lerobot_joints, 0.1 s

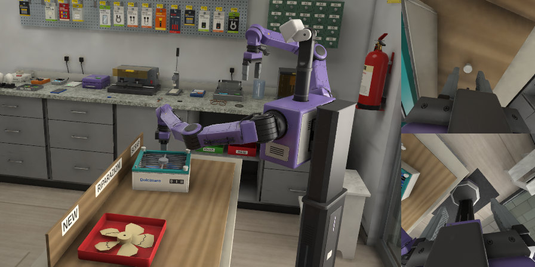R joints 154 34 65 94 96 128 -171, 408 -119 450, 0 0 -100, 0 -100 0, 94. L joints 72 28 113 60 -74 -115 107, 646 237 63, 0 0 -100, 65 -76 0, 38. Torso joints 721. Base. Camera -708 1564 787, 62 -73 -31, -75 -66 5
{"right_j1.pos": 154.0, "right_j2.pos": 34.2, "right_j3.pos": 65.4, "right_j4.pos": 94.1, "right_j5.pos": 95.9, "right_j6.pos": 127.7, "right_j7.pos": -171.4, "right_grip.pos": 100, "left_j1.pos": 71.9, "left_j2.pos": 27.6, "left_j3.pos": 113.1, "left_j4.pos": 59.6, "left_j5.pos": -73.6, "left_j6.pos": -115.4, "left_j7.pos": 106.9, "left_grip.pos": 41, "t1.pos": 721.3, "forward.pos": 0.0, "left.pos": 0.0, "turn_left.pos": 0.0}

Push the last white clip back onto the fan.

{"right_j1.pos": 154.0, "right_j2.pos": 34.2, "right_j3.pos": 65.4, "right_j4.pos": 94.1, "right_j5.pos": 95.9, "right_j6.pos": 127.7, "right_j7.pos": -171.4, "right_grip.pos": 100, "left_j1.pos": 71.5, "left_j2.pos": 27.3, "left_j3.pos": 113.0, "left_j4.pos": 59.0, "left_j5.pos": -74.3, "left_j6.pos": -114.4, "left_j7.pos": 106.1, "left_grip.pos": 37, "t1.pos": 721.3, "forward.pos": 0.0, "left.pos": 0.0, "turn_left.pos": 0.0}
